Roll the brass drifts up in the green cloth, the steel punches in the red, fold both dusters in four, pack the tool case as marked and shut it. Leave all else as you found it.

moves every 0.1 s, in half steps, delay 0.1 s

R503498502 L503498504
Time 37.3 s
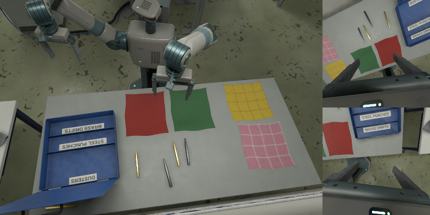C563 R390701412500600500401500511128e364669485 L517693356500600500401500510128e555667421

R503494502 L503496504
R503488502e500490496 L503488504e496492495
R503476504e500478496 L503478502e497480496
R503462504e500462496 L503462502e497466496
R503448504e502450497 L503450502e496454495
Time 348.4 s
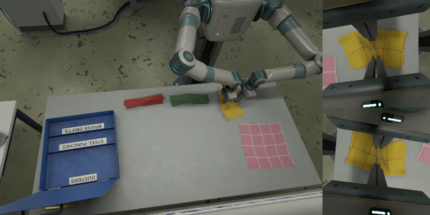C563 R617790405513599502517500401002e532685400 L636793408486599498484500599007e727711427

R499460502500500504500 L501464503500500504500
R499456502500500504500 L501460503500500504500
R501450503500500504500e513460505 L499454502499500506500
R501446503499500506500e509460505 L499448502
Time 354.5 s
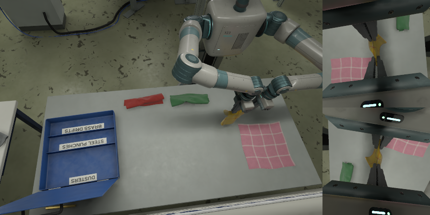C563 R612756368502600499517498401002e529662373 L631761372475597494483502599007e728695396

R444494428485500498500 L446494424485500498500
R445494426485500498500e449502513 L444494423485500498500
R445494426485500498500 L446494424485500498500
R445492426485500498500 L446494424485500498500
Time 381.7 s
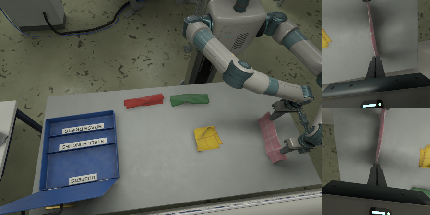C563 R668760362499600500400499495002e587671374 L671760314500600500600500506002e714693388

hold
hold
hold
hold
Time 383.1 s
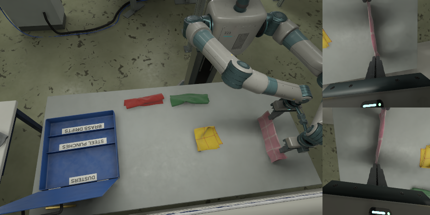C563 R667760364501600500400501493002e583670373 L670760316501600500600499508002e715693389

R459510537501494494500 L471510536501494494500
R455514527501494494500 L465514531501494494500
R452518521502496492500e444502485 L461518524502496492500
R450522516502496492500 L456520517500496491500
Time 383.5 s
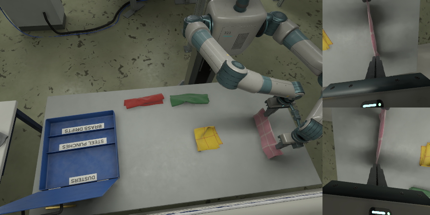C563 R661762369504600500401504490002e576670371 L666762321504600500599496511002e715693389

R452524512503498490500 L456524512501498489500
R452524508503498490500 L454526509501498489500
R453526506501500489500 L453528506501500489500
R452528503501500489500 L453528501501500489500e440512476
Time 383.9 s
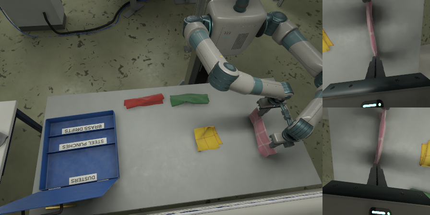C563 R654766370509600502401509488002e567671369 L660766323509600501599491512002e709695386

R453530501501500489500 L454528500501500489500e438510479
R456530501502500488500 L457528499500500488500
R459530500502500488500 L459530500500500488500
R460528498502500488500 L460528498500500488500
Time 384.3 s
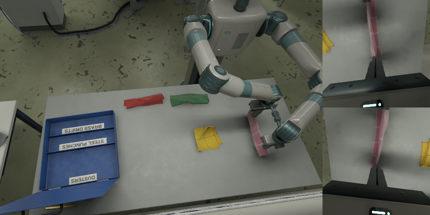C563 R647771370514599502402514488002e557674367 L653771323515599502598485512002e701696383

R460528498501500489500 L460528498501500489500
R460530498501500489500 L462530499502500488500
R462530499501500489500e441526495 L462530499501500487500
R462532499501500489500 L462530499501500487500
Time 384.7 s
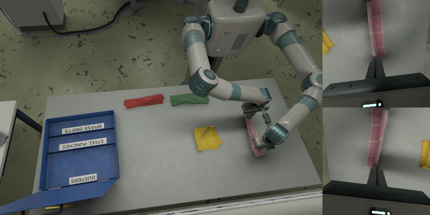C563 R641775370520598503403520489002e548678366 L647775322520598503597479512002e691699381

R462532499501500487500 L463532497500500488500
R463532497501500487500 L463532497500500488500
R463530497501500489500 L463530497501502489500
R464528498501500489500 L464526498501502489500
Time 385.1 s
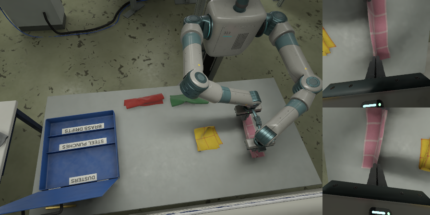C563 R636780369527596503404527489002e538683366 L642781321527596503596473512002e682702379

R469524499500500491500 L469524499500500491500
R470522500500500491500 L472522501500500491500
R473520499500500491500 L475520500500500491500
R475520500502500492500 L475520500500500491500
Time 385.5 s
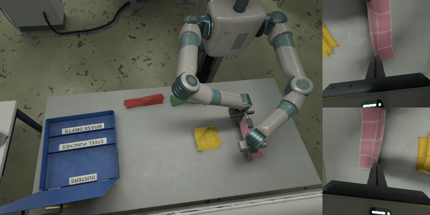C563 R631784368531595504406531489002e531687367 L637785321531595504594468512002e673705379

R473520499502500492500 L473520499500500491500
R473520499500500491500 L473520499500500491500
R473522499500500491500 L473520499500500491500
R473522499500500491500e458522509 L473520499499500493500
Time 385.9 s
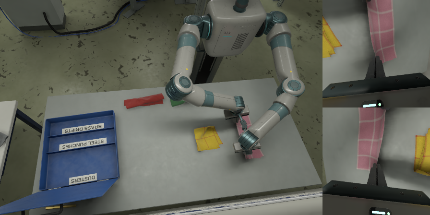C563 R626787368535593505407536489002e524691368 L632788320536593505593464511002e664708379

R473520499500500491500 L475520500499500493500
R475520500 L475520500499500493500
R475520500501500494500 L477520501500502491500
R478516502501500494500 L478516502
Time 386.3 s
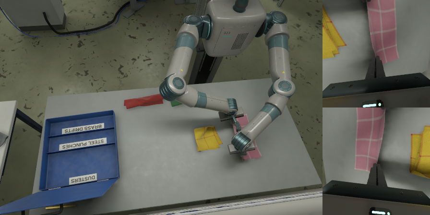C563 R622791367539592505409540489002e519693369 L628791320539592505591460511002e655711380

R483514502 L486512501499502493500
R490506501500500496500 L492506502
R496504503
hold
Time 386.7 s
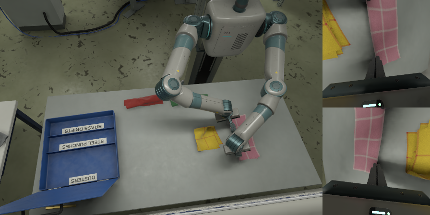C563 R619793367542591505410542490002e515696371 L625793319543590505590457511002e649713381

hold
hold
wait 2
R503498502
R507498504
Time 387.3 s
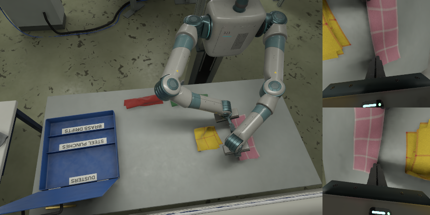C563 R619793367542591505410542490002e515696371 L625794319543590505590457510002e649713381

hold
hold
hold
hold
R501496503500500500510 L503496504501498503510
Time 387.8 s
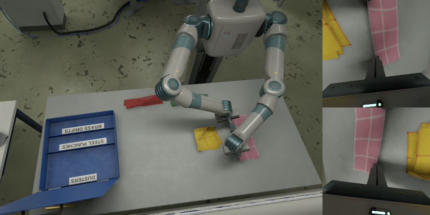C563 R620793367542591505410542490002e515696370 L625794319543590505590457510002e649713381

R501494503500500500516 L502494505501498503516
R499492502 L500488504
R495488502499500502510 L497486505501498503510
R490482501 L494480503
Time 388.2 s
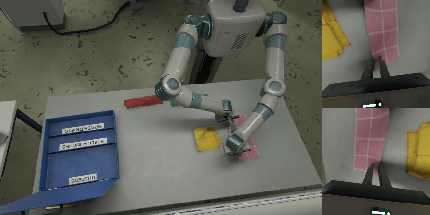C563 R620792367542591505410542489028e515695371 L625792319542591505590458511028e649712381

R486476501499500502505 L486476504501500503505
R481466501498500503500 L481464501500500504500
R479454500498500508503 L478454502498500508500
R478438499498500515500 L481438501497500514500e523460492
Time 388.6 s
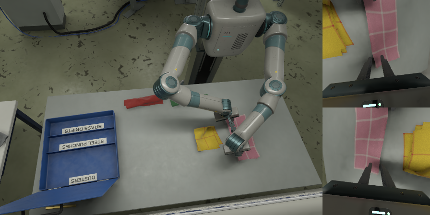C563 R617788367541591505409541489036e513692372 L622788319540592506591460511033e648710381

R480428495497498521500 L486428504495498520505e552450488
R485430494495488522500 L504430509496488523500e573448488
R490442492491476520505 L518440517494476524503
R494458490489466519500 L535454524495464522500
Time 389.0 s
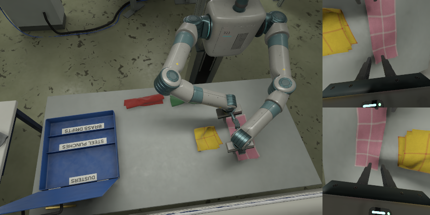C563 R614778366531595504406531484041e515682372 L622779320530595505594470516041e659702379

R493466487488458518503 L544464527494458519503
R494470485489456516500 L550470530494454519500
R496472486489454516503e537472495 L552470529494454519503
R497472485487454516500e539470496 L554472530494452519500
